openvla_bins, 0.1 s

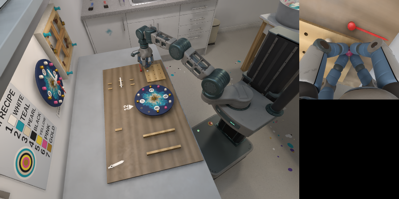R -26 -262 1235, 6 63 77, 21 -77 61, 11, tips 0 -15 157, 15 0 157, 0 15 157, -15 0 157. Base. Camera 839, -6 -63 -77

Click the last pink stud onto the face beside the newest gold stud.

128 129 118 128 128 128 0 128 128 128 128 128 128 128 128 128 128 128 128 128 128 128
